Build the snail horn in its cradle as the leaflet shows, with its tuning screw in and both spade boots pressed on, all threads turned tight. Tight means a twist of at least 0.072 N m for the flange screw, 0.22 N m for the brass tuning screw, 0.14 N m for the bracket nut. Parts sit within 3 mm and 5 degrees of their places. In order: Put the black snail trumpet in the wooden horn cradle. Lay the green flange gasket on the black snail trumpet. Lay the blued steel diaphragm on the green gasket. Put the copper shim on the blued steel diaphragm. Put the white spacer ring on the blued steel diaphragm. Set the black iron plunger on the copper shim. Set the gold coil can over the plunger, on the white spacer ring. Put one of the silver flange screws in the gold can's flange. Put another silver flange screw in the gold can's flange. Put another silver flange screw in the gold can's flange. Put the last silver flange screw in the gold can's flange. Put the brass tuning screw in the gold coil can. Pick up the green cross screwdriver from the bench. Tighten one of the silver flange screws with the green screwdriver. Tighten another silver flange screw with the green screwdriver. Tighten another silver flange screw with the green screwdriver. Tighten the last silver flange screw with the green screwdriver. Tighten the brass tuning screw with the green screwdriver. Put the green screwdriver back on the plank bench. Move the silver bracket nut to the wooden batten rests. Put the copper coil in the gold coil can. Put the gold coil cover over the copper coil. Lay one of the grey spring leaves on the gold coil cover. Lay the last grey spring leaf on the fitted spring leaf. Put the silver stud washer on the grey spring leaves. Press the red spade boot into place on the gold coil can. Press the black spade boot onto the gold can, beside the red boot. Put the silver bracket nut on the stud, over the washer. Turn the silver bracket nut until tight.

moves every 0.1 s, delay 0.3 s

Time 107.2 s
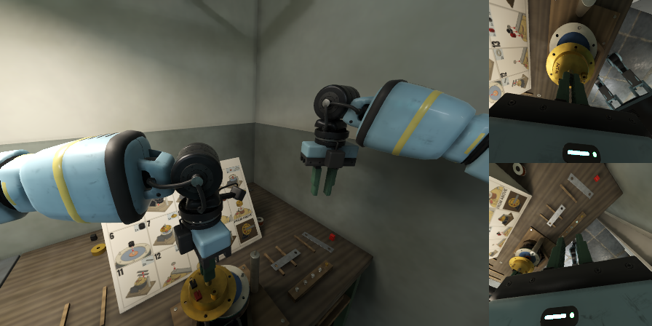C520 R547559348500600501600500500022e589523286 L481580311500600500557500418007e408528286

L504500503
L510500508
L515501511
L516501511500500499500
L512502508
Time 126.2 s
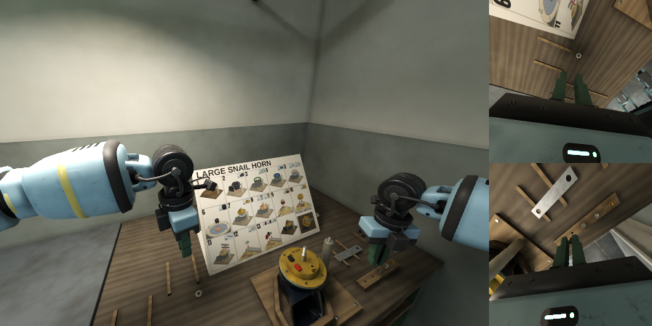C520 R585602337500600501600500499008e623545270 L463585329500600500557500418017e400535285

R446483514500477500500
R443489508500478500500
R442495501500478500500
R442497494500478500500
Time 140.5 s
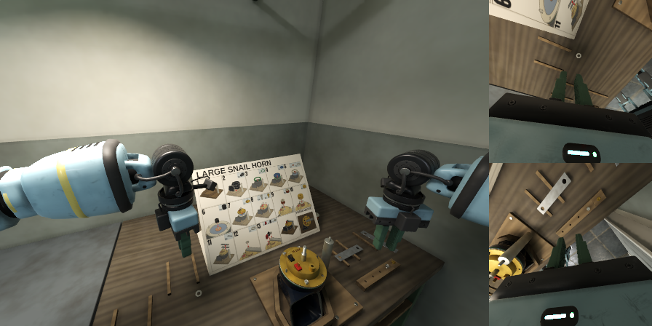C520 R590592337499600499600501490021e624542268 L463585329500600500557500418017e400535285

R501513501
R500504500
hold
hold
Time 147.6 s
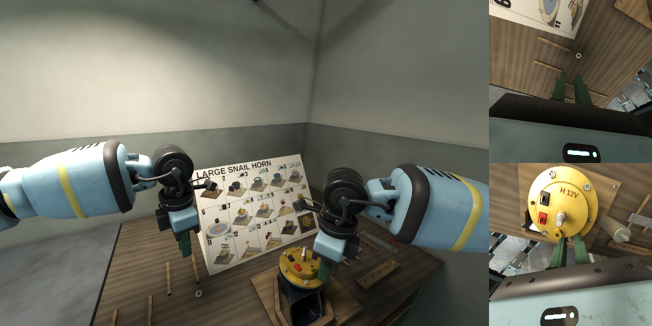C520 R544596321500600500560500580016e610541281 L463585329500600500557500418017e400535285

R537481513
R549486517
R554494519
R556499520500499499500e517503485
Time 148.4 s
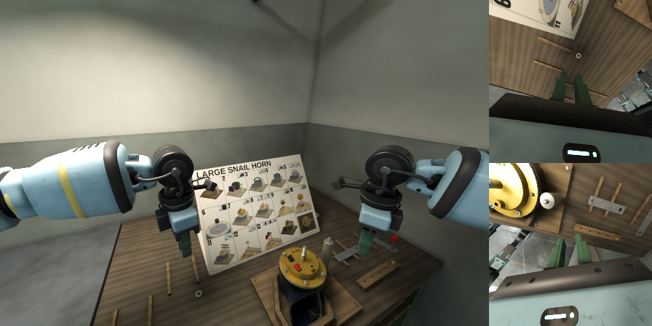C520 R573587332500600500560500580021e620541273 L463585329500600500557500418017e400536285

R551518518
R542527515
R532532512
R519529508
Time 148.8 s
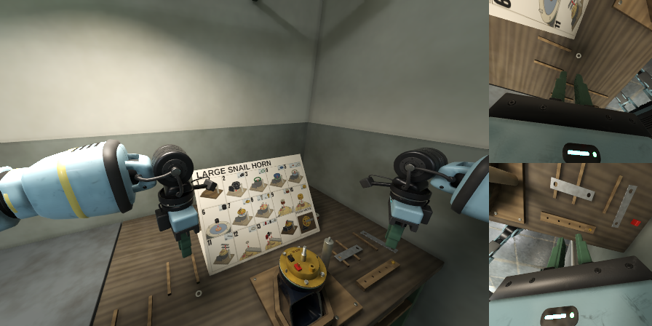C520 R597591341500600499560501580021e624543269 L463585329500600500557500418017e400535285

R507522504
R501512501
hold
R500500500501500500500
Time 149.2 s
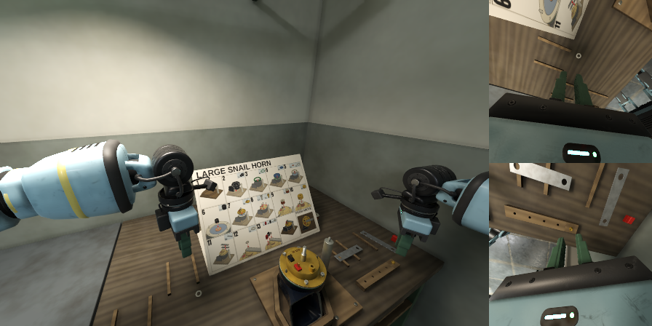C520 R609604345500600499560501580021e624548269 L463585329500600500557500418017e400535285

hold
hold
R500508500
R500515500
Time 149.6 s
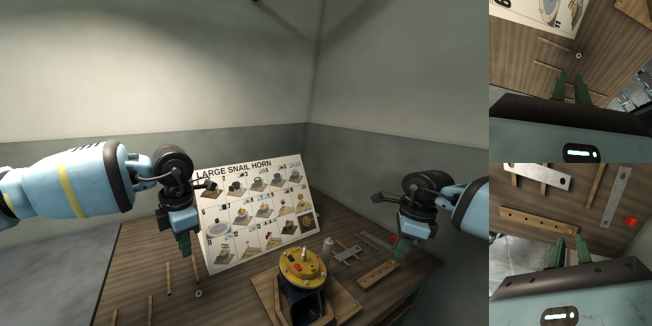C520 R609606345500600500559500580021e624549269 L463585329500600500557500418017e400535285

R500519500
R500518500500499500500
R500513500
R500507500
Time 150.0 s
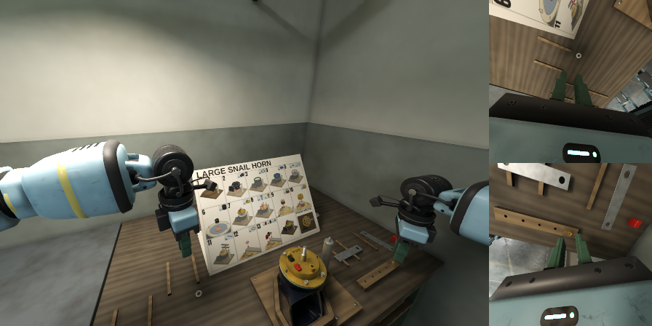C520 R609610345500600500559500580021e624551269 L463585329500600500557500418017e400535285

hold
hold
R500500500500500500486
hold
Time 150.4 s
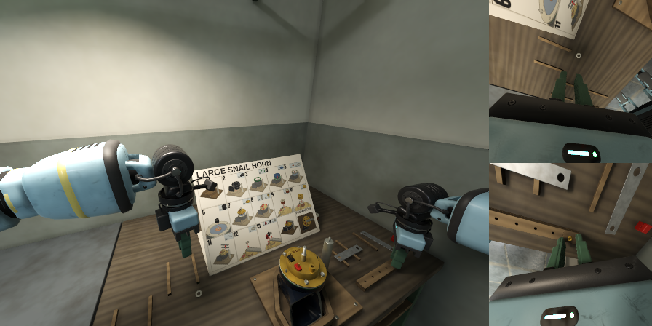C520 R609615345500600500559500581021e624553270 L463585329500600500557500418017e400535285

hold
hold
hold
R500500500500500500497
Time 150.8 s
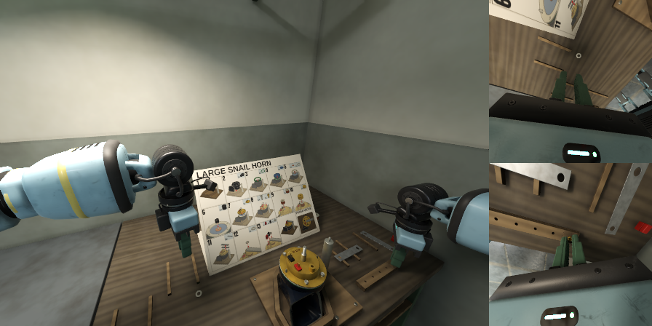C520 R609615345500600500559500581008e624553270 L463585329500600500557500418017e400535285

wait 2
R500491500
R499481499
R496468498
R490459496e500481498
R474457492500501500500
R459462488
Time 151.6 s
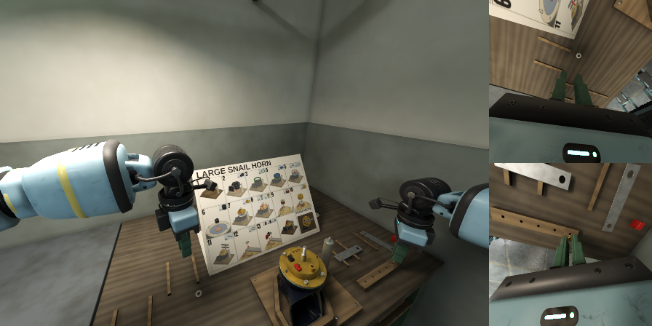C520 R609609345500600500559500581008e624552269 L463585329500600500557500418017e400535285

R449472484499501500500
R445478482
R443484482
R441488482500501500500e486488511
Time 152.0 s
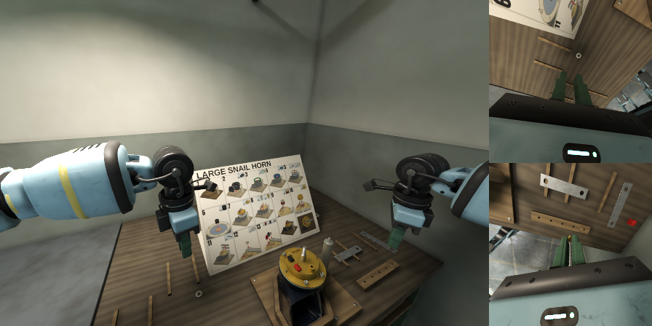C520 R596592341500600501560499580008e624545269 L463586329500600500557500418017e400536285

R441491481
R441492481499501500500
R441492481499501501500
R442495482
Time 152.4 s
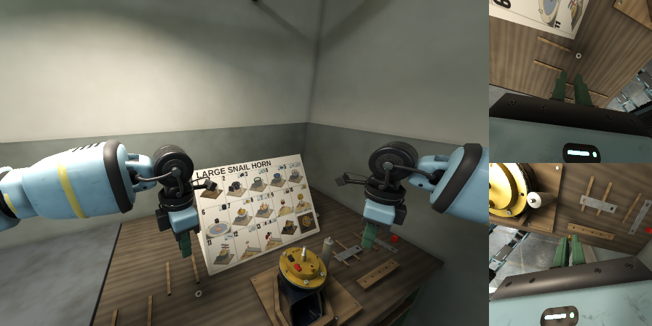C520 R571585333501600501561499579008e620539272 L463585329500600500557500418017e400535285

R449498484
R460501487500501500500e479492512
R479505493e489496506
R493507498
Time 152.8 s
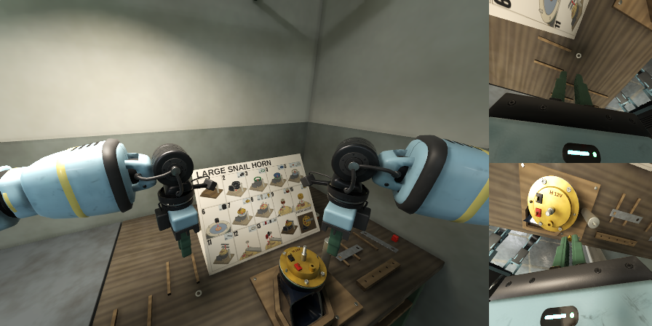C520 R546582324500600500561500579008e610536279 L463584329500600500557500418017e400535285

R500506500
hold
hold
hold
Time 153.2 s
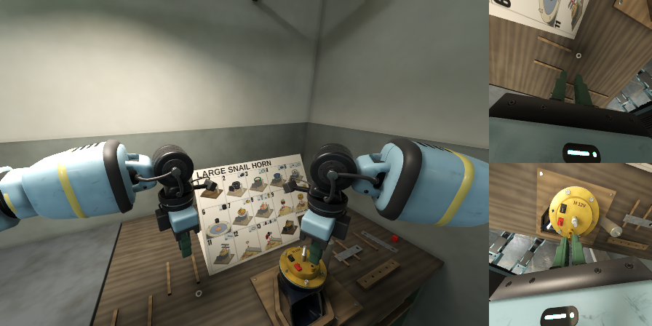C520 R538585322501600500562499578008e604535283 L463585329500600500557500418017e400535285

R501502500
R501504500
R501505500500500501500
R500504500
hold
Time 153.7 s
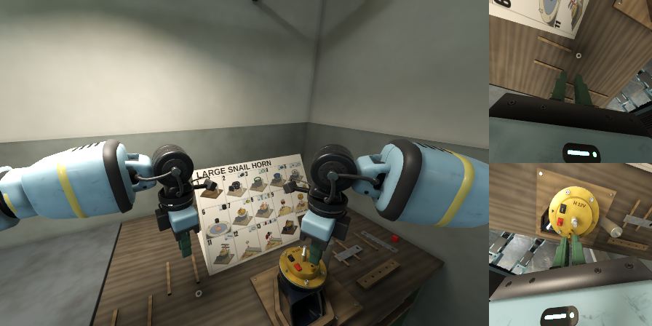C520 R538585322500600500562500578008e604536283 L463585329500600500557500418017e400535285

R499502500
R500503500
R500503500
R500504500
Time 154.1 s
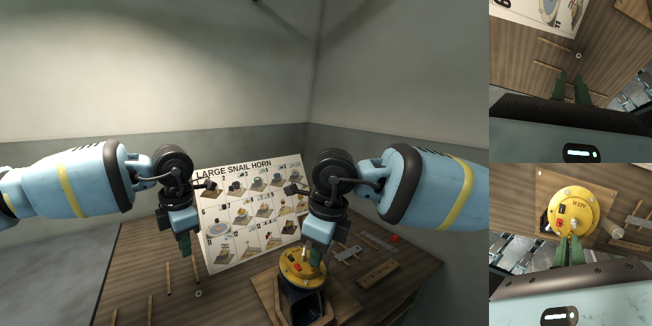C520 R538587322500600500562500578008e605536283 L463585329500600500557500418017e400535285

R500505500
R500505500
R500505500
R500504500
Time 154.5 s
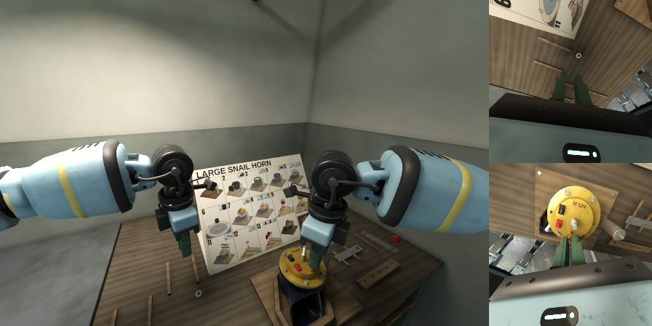C520 R538588322500600500562500578008e605537283 L463585329500600500557500418017e400535285

R500500500
hold
hold
hold
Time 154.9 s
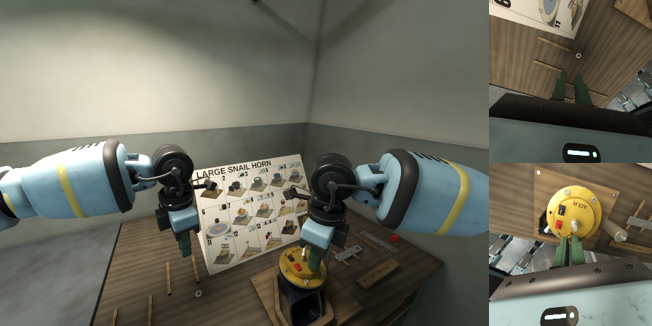C520 R538589322500600501562500578008e605538283 L463585329500600500557500418017e400535285

hold
hold
hold
R500500500499500500508
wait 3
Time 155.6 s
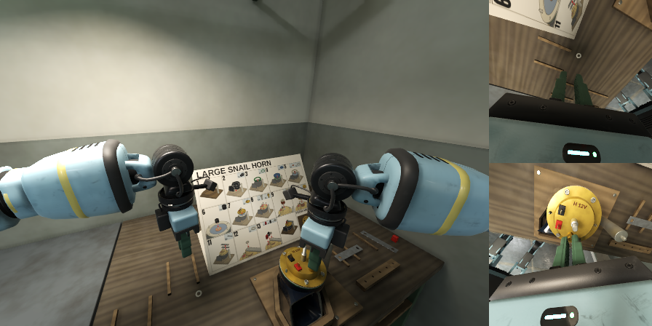C520 R538589322500600500562500578008e605537283 L463585329500600500557500418017e400535285

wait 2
R500488501 L500485500
R499476504 L500472500
R496467519501499500500 L500469500
R494467535 L500477500
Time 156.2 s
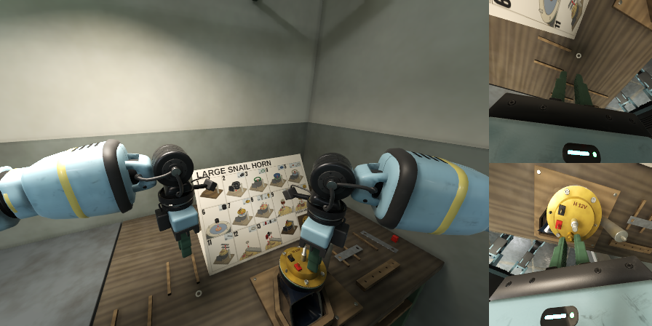C520 R538589322500600499562501578016e605538283 L463584329500600500557500418017e400535285

R492477545 L499488501
R491489548 L500496501
R493497539
R495501526
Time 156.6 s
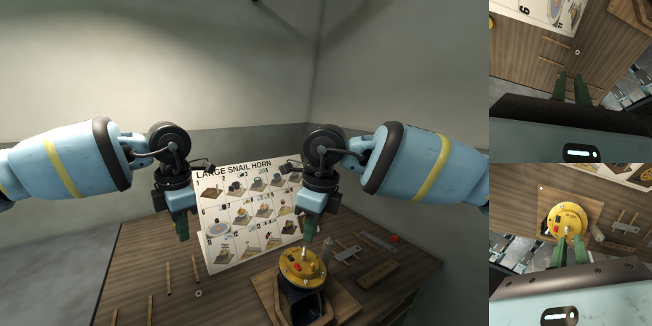C520 R536575332500600500562500579016e598533285 L463573329501600500557500418017e401531284

R498502513
hold
R500500501
hold
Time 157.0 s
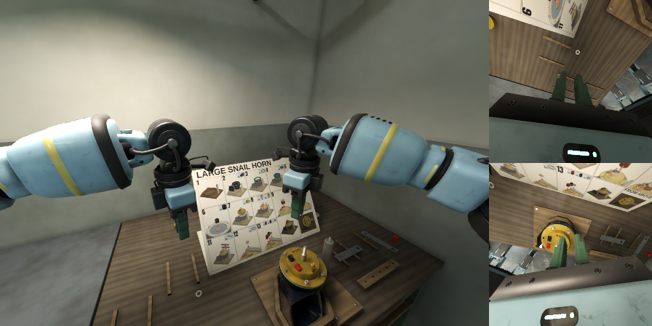C520 R533574347500600500562500579016e585532290 L463572329501600500557500418017e402530284

R500500500
B500500499
B502498492
B505495478
B507491462
B510487448
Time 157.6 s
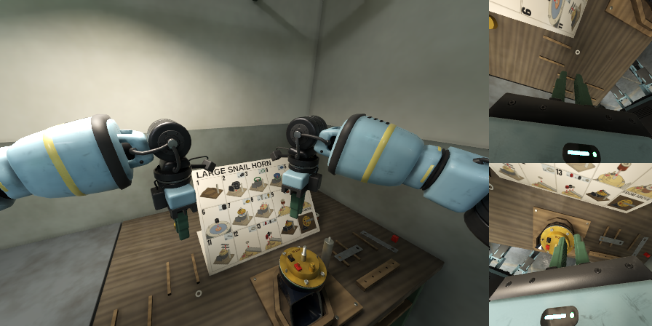C520 R533574347500600500562500579016e585533291 L463572329501600500557500418017e403530285

B512484438
B513482433
B513482430
B513483431
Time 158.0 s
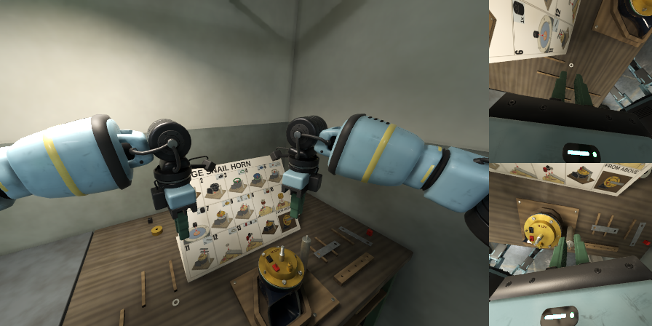C520 R533574347500600500562500579016e588533289 L463572329501600500557500418017e405530288

B512484435
B511486444
B509489457
B506493471
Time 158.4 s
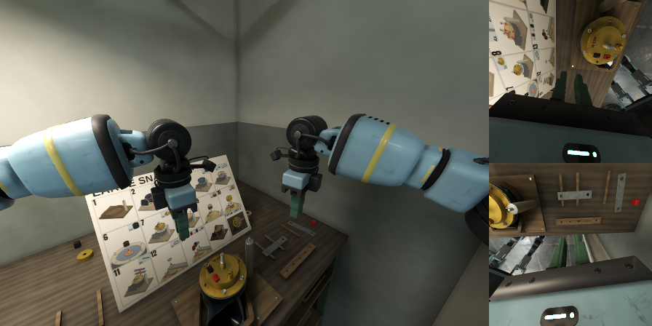C520 R533574347500600500562500579016e584532291 L463572329500600500557500418017e402530284

B502497487
hold
hold
hold
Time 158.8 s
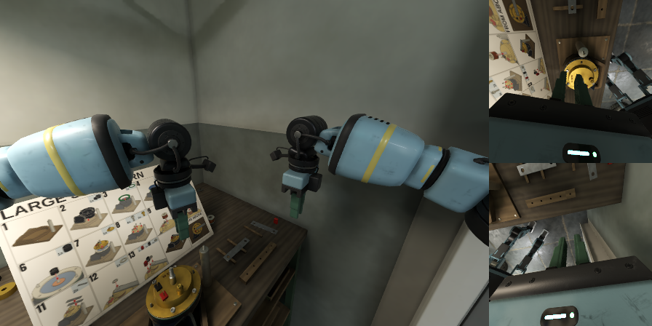C520 R533574347499600500562500579016e584532290 L463572329500600500557500418017e401530284

hold
hold
hold
hold
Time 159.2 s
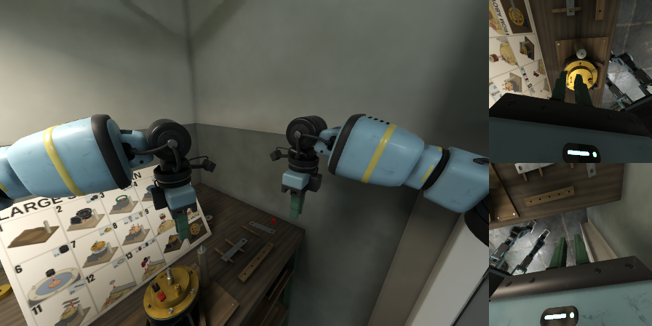C520 R533574347500600500562500579016e584533291 L463572329501600500557500418017e402530284

L488494505502498497531
L475486512505496493500
L462478517507494491500
L454474520507494490500
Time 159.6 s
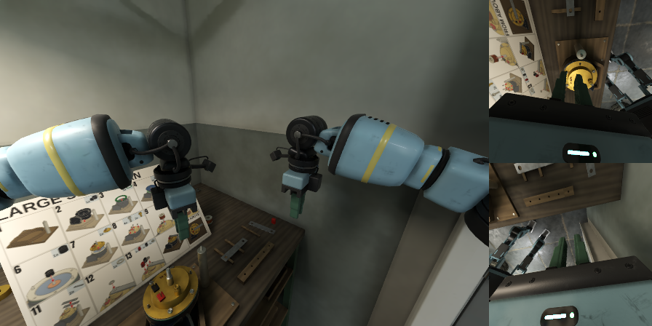C520 R533574347500600500562500579016e584533291 L463572329501600500557500418019e402530284

L450472522508494490500
L449473524508494491500
L448474525507494492500
L447476525507495493500e487497488
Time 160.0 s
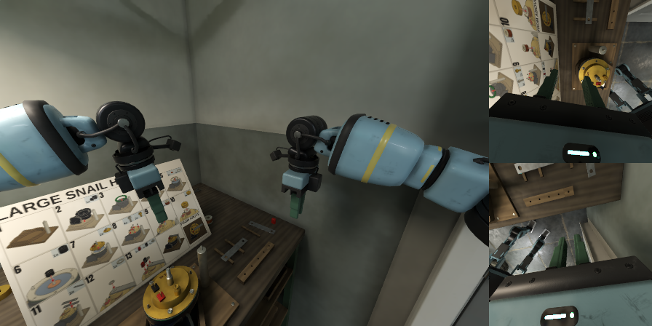C520 R533574347500600500562500579016e584533291 L446562337514598511564499423048e390531277

L449479524507495494500
L452483523507495494500
L451489525507495493500
L450496527509494492500
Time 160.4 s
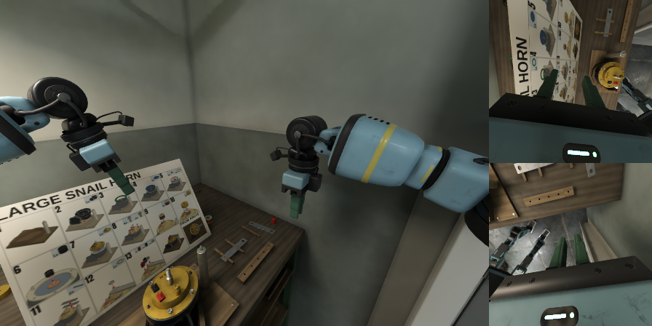C520 R533574347500600500562500579016e584533291 L423551347525594523570500428048e381531270

L452509524510494492500
L455521519510494492500
L460535513510494492500
L462556508508493494500
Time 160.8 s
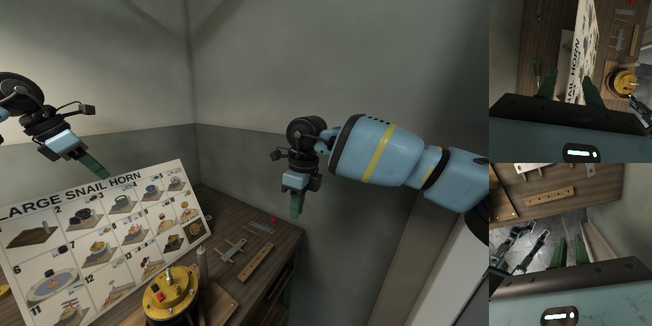C520 R533574347500600500562500579016e584533291 L401547358533587537575500434048e379533269

L463578506507493496500
L496504505500500500500 B500500500
L507477505505501497500
L508484498
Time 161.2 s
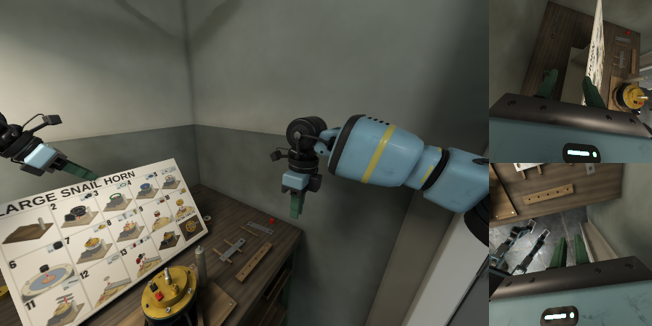C520 R533574348499600501562500579016e583533292 L388554362541576551580497440048e370542264

hold
hold
L489502497501499500500
L480501491503499499500
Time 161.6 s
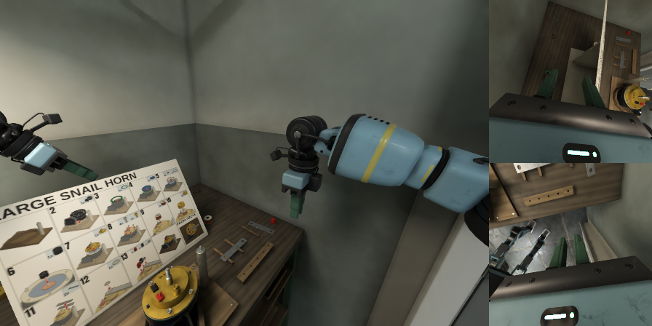C520 R533574347500600500562500579016e584533291 L390551363543573553579497439048e371541264

L470504486504498497500
L464509485505497497500
L462514485506497497500
L464518484506497497500
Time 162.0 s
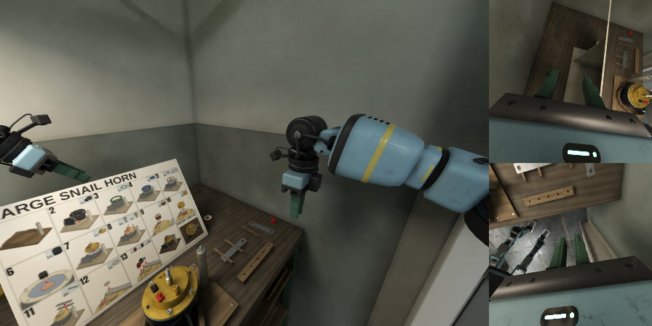C520 R533574347500600500562500579016e584533291 L384552361543571555580498440048e369542261

L468524485506497496500
L471529486506497496500
L475535489506496497500
L480537491506497497500
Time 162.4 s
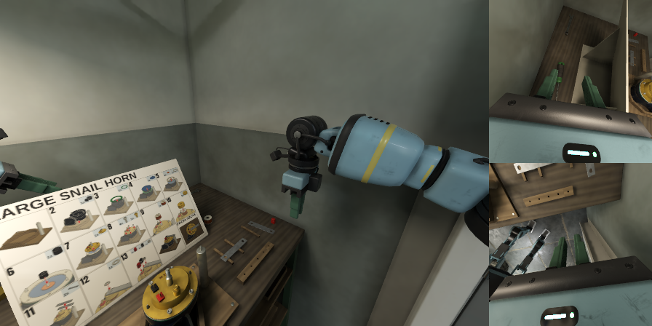C520 R533574347500600500562500579016e584533291 L368558354543564564583499444048e362548249

L486541494504498498500
L490543497502498498500
L496545502501499499500e500508498
L502544507e502507507
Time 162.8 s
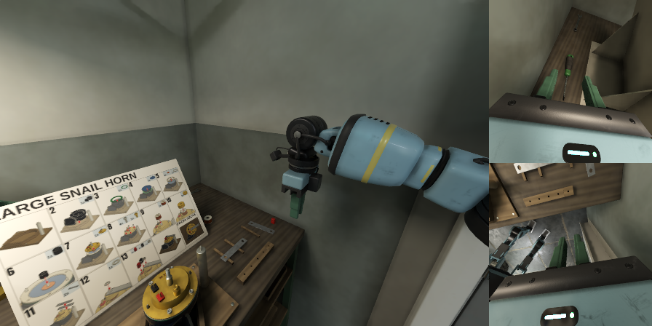C520 R533574347500600500562500579016e584533291 L358574349543556571586500448048e357555238

L510540515
L515535522
L521526528
L524518532
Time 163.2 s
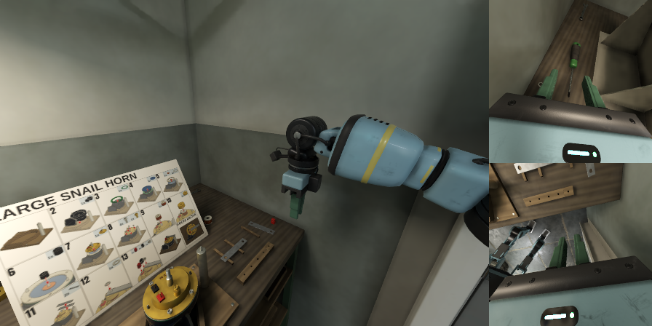C520 R533574347500600500562500579016e584533291 L358595352542555572586500449048e358560239

L524511531
L523507529
L518503523
L514502517
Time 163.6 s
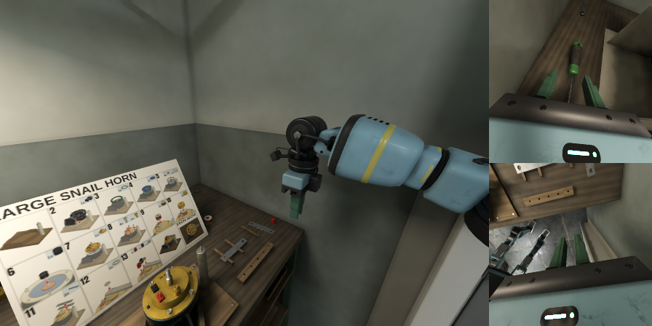C520 R533574347500600500562500579016e584533291 L366603364543555572586500449048e362564248

L507501509
hold
hold
hold
